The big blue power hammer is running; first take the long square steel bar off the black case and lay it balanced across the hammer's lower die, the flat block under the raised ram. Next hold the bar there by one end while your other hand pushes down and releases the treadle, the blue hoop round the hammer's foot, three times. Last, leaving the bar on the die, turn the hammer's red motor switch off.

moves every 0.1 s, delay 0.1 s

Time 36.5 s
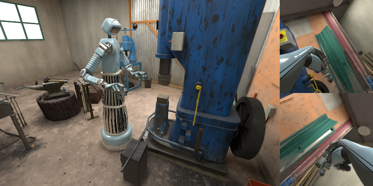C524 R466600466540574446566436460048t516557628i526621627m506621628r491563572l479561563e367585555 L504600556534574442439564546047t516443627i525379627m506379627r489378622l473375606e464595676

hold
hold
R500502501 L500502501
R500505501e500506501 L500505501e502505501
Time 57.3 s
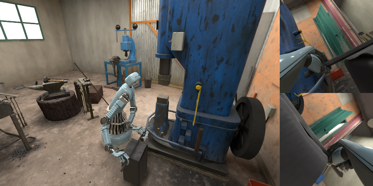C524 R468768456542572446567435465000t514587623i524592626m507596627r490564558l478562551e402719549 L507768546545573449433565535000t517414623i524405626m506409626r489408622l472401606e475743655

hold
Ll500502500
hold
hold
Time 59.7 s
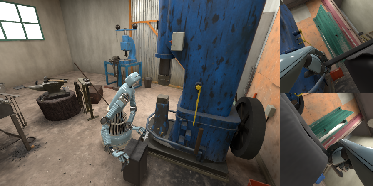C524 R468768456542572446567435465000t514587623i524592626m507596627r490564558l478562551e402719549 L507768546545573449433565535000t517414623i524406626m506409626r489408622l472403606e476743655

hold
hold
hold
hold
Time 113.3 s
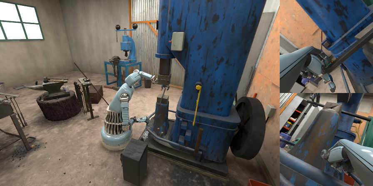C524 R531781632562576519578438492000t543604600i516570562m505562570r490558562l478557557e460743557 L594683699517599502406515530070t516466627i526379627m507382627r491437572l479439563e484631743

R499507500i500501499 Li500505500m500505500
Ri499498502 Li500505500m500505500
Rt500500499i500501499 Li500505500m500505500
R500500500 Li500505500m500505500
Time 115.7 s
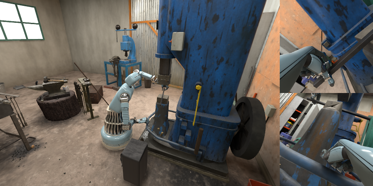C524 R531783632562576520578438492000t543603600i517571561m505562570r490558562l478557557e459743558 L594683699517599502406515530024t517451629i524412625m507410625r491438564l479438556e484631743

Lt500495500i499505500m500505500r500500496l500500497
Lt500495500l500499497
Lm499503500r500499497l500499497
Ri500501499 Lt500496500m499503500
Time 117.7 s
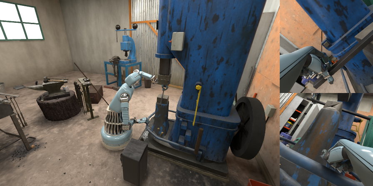C524 R531783632562576520578438492000t543603599i517570561m505562570r490558562l478557557e459743558 L594683699517599502406515530015t516447629i524414626m506415626r490436557l478437551e484631743

hold
hold
hold
hold
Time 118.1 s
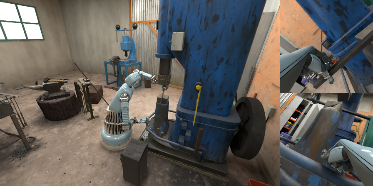C524 R531783632562576520578438492000t543603599i517570561m505562570r490558562l478557557e459743558 L594683699517599502406515530015t516447629i524414626m506415626r490436557l478437551e484631743

hold
hold
Rm500501499
hold
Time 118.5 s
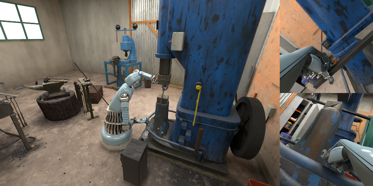C524 R531783632562576520578438492000t543603599i517570561m505562570r490558562l478557557e459743558 L594683699517599502406515530016t516447629i524414626m506415626r490436557l478437551e484631743

hold
hold
hold
hold
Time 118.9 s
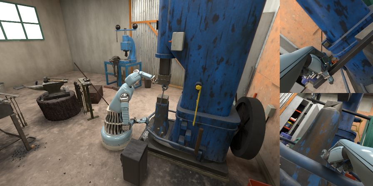C524 R531783632562576520578438492000t543603599i517570561m505562569r490558562l478557557e459743558 L594683699517599502406515530015t516447629i524414626m506415626r490436557l478437551e484631743

hold
hold
hold
hold
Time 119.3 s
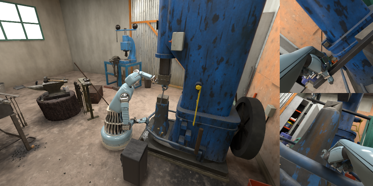C524 R531783632562576520578438492000t543603599i517570561m505562569r490558562l478557557e459743558 L594683699517599502406515530016t516447629i524414626m506415626r490436557l478437551e484631743

hold
Rm500500499
hold
hold
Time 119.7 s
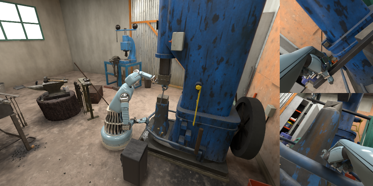C524 R531783632562576520578438492000t543603599i517570561m505562569r490558562l478557557e459743558 L594683699517599502406515530015t516447629i524414626m506415626r490436557l478437551e484631743

Rm499501500
hold
hold
hold
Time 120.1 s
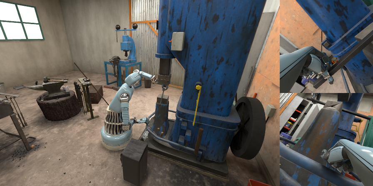C524 R531783632562576520578438492000t543603599i516569561m504563570r490558562l478557557e459743558 L594683699517599502406515530016t516447629i524414626m506415626r490436557l478437551e484631743

hold
Ri501501498m500500499 Lt500497500i500502499
Ri500499500 Lt500499500i500501500m500501500
Lt500501500i500499500m500499500
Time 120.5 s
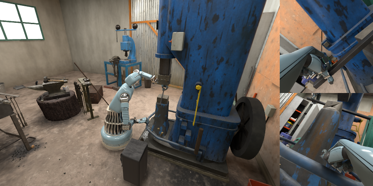C524 R531783632562576520578438492000t543603599i517570560m504563569r490558562l478557557e459743558 L594683699517599502406515530016t516447629i524414626m506415626r490436557l478437551e484631743

Lt500503500i500497500m500497500
Lt500503500i500497500m500496500
hold
Lt500502500m500499500
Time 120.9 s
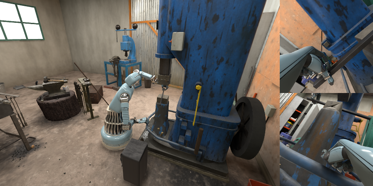C524 R531783632562576520578438492000t543603599i517569561m504563569r490558562l478557557e459743558 L594683699516599502406515530022t516450629i524411626m506411626r490436557l478437551e484631743

Ri500502499
Ri500500501
Ri500499501 Li500489501m500490501r500500502l500500502
Lt500499499i502479501m500480501r500501509l502503505
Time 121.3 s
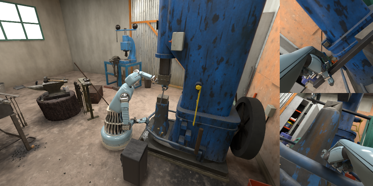C524 R531783632562576520578438492000t543603599i517569561m504563569r490558562l478557557e459743558 L594683699517599502406515530024t516451629i524411626m506411626r490436557l478437551e484631743

Rm501500500 Lt500496499i501479501m500479501r500500507l501501505
Ri500502499 Lt500494499i501485500m500484500r500501504l501501507
Ri500500501 Lr500500503
Lt500495498l502501504
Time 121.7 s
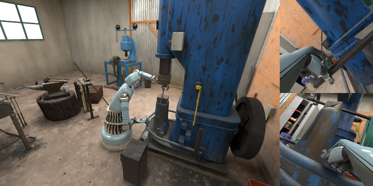C524 R531783632562576520578438492000t542603599i517570561m505562569r490558562l478557557e459743558 L594683699517599502406515530044t516447629i526387627m506387627r491437565l478439559e484631743

Rm501500500 Lt500494498r500500503l502500503
Lr500500503l501500502
Rm501500499
Lr500500502
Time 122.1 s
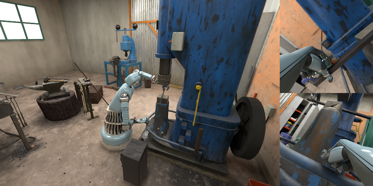C524 R531783632562576520578438492000t542603599i517569562m505562570r490558562l478557557e459743558 L594683699517599502406515530038t516441627i526386627m506386627r491437569l479439562e484631743

Lr500500502
Lt500501500
hold
hold
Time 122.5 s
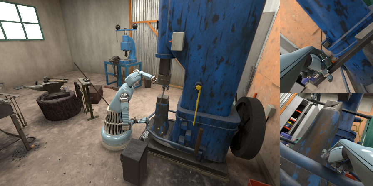C524 R531783632562576520578438492000t542603599i517569562m505562570r490558562l478557557e459743558 L594683699517599502406515530038t516441627i526386627m506386627r491437571l479439562e484631743

hold
Lt500498500
Lt500495499
Lr499500501
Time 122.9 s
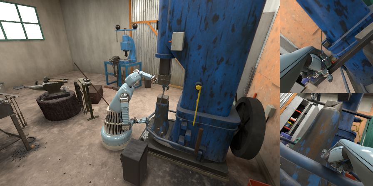C524 R531783632562576520578438492000t542603599i517569562m505562570r490558562l478557557e459743558 L594683699517599502406515530037t516440627i526386627m506386627r491437571l479439562e484631743

hold
Rt500500499 Lt500499500
hold
hold
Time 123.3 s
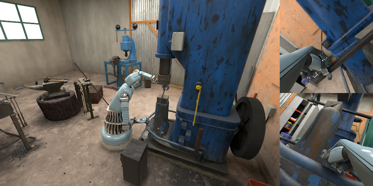C524 R531783632562576520578438492000t543603599i517569562m505562570r490558562l478557557e459743558 L594683699517599502406515530033t516436627i526386627m506386627r490437571l479439562e484631743

Ll501500500
hold
hold
hold
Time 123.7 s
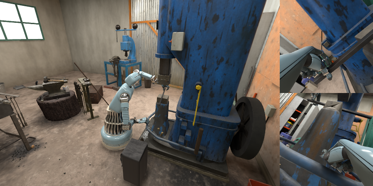C524 R531783632562576520578438492000t543603599i517569562m505562570r490558562l478557557e459743558 L594683699517599502406515530033t516436627i526386627m506386627r490437571l479439562e484631743

hold
hold
hold
hold
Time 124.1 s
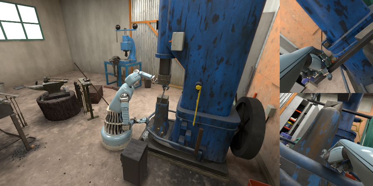C524 R531783632562576520578438492000t543603599i517569562m505562570r490558562l478557557e459743558 L594683699517599502406515530033t516436627i526386627m506386627r490437571l479439562e484631743

Rt499500499
hold
hold
Rt500501499
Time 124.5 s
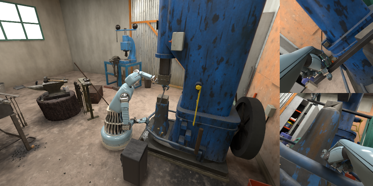C524 R531783632562576520578438492000t542602598i517569562m505562570r490558562l478557557e459743558 L594683699517599502406515530033t516436627i526386627m506386627r490437571l479439562e484631743

hold
L499500500t500495500i500505500m500505500
L498500501
L497500501t500496501i500505500
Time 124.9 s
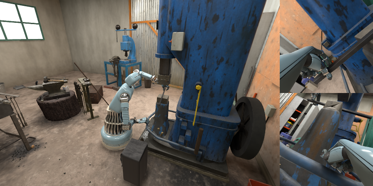C524 R531783632562576520578438492000t542603598i517569562m505562570r490558562l478557557e459743558 L593683699517599502406515530026t516433627i526390627m506389627r490437571l479439562e484631743

Rt500500501m500500499 L497500501i500505500m501504500
L497500501i500505500m501504500
Li500505500m500505500
Rt499500499 Li500505500m500505500
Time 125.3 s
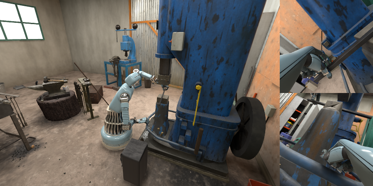C524 R531783632562576520578438492000t543603599i517569562m505562570r490558562l478557557e459743558 L592683700517599502406515530019t516431628i526396627m507394627r490437571l479439562e483629743

Li500505500m500505500
Li499500500m500505500
Rt500501499 Li500498500m500505500
Lt500499500i500501500m500500501
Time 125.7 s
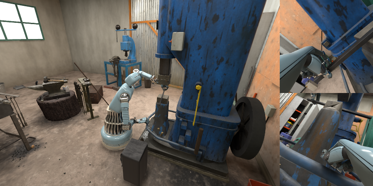C524 R531783632562576520578438492000t542602598i517569562m505562570r490558562l478557557e459743558 L592683700517599502406515530016t516431628i525397627m507399627r490437571l479439562e483629743

Lt500489497i500504499m500501499r500500499l501500499
Rt499500500 Lt501484496i499507499m499503499r500500496l501500496
Lt501484495i499507499m499506498
Lr500500496l501500496
